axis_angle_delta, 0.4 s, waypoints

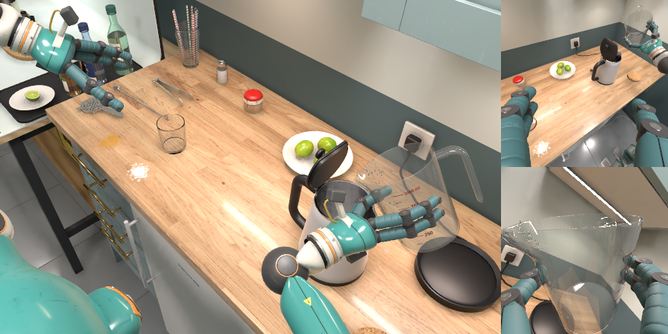R 599 -235 315, 95 -25 16, -30 -79 54, 104, tips 0 -62 146, 12 60 147, -12 59 147. L 377 259 408, 66 -47 -58, -58 -81 0, 126, tips 0 75 146, 12 -74 146, -12 -74 147. Camera 89 -407 847, 49 53 -69, 73 -68 0

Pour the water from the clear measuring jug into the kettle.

right position: -5.4 5.1 6.6; rotation: 0.24 0.36 0.90 12.6; gripper: 8.9; thumb: 0.0 1.7 0.2; index: 0.0 -1.1 0.1; middle: 0.0 -1.0 0.1
left position: 0.0 0.0 0.0; rotation: 0.16 -0.95 0.28 0.1; thumb: 0.0 0.0 0.0; index: 0.0 0.0 0.0; middle: 0.0 0.1 0.0
